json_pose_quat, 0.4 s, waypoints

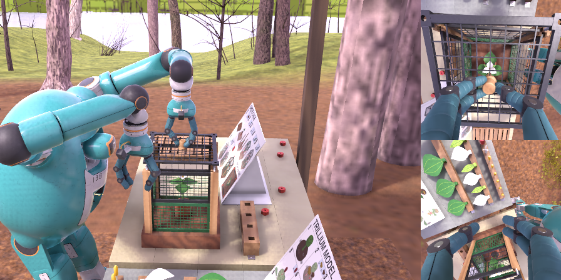R 376 -304 345, 0 0 -100, -99 17 0, 40, tips 0 -29 145, 12 28 146, -12 28 147. L 419 25 327, 0 -1 -100, -99 -16 0, 10, tips 0 13 145, 12 -15 147, -12 -13 146. Base. Camera 744 -1393 974, -15 90 -40, 99 17 2
{"right": {"position": [0.376, -0.304, 0.345], "rotation": [0.002, 0.644, -0.765, 0.000], "gripper": 0.040, "thumb": [0.000, -0.029, 0.145], "index": [0.012, 0.028, 0.146], "middle": [-0.012, 0.028, 0.147]}, "left": {"position": [0.419, 0.025, 0.327], "rotation": [0.003, 0.763, -0.647, 0.005], "gripper": 0.010, "thumb": [0.000, 0.013, 0.145], "index": [0.012, -0.015, 0.147], "middle": [-0.012, -0.013, 0.146]}, "base": [0.000, 0.000, 0.000]}

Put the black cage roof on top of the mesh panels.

{"right": {"rotation": [0.001, 0.644, -0.765, -0.005], "gripper": 0.039, "index": [0.012, 0.027, 0.146]}, "left": {"position": [0.419, 0.026, 0.309], "rotation": [0.003, 0.763, -0.647, 0.009], "gripper": 0.000, "thumb": [0.000, -0.009, 0.133], "index": [0.012, 0.005, 0.138], "middle": [-0.012, 0.005, 0.138]}}
